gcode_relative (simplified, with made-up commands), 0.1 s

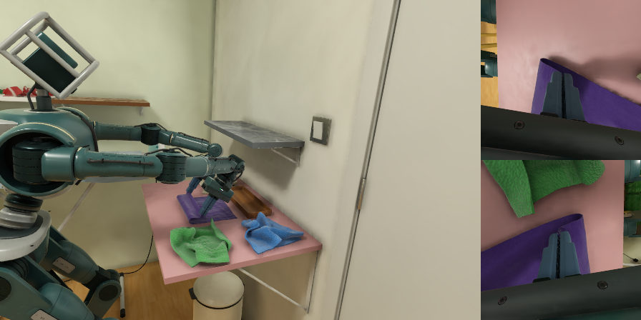R 503 -107 41, -54 -1 -84, -84 0 54, 2. L 505 114 42, -54 0 -84, 84 0 -54, 2. Base. Camera 230 -996 490, 40 88 -26, 91 -40 7

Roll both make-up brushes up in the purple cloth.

T1 G91 G1 X0.0 Y0.0 Z0.0 A0.0 B0.0 C0.0 S0.8
T2 G91 G1 X0.0 Y0.0 Z0.0 A0.0 B0.0 C0.0 S0.2
